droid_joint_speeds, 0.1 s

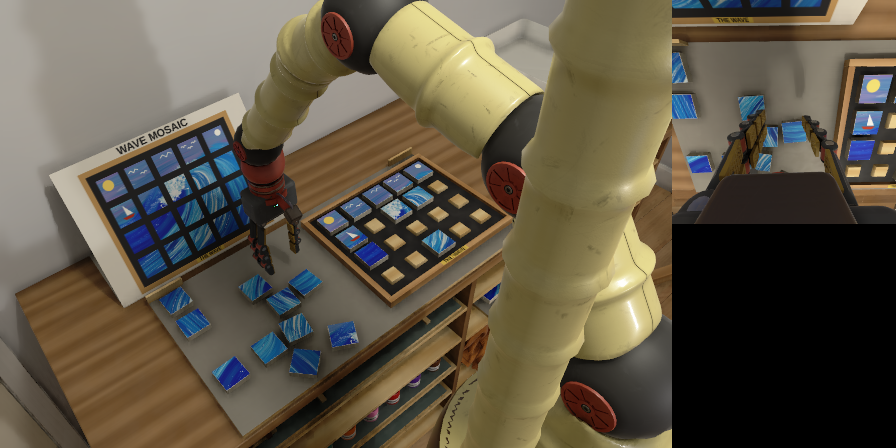R joints -21 35 30 78 -1 37 1, 626 227 92, 0 -1 -100, 35 -94 1, 59. Torso joints 263. Base. Camera -160 341 940, 68 -20 -70, -33 -94 -5

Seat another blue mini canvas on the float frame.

[-0.25, 0.17, -0.01, -0.14, -0.01, -0.01, 0.23, 0.56, 0.000, 0.000, 0.000, 0.00]
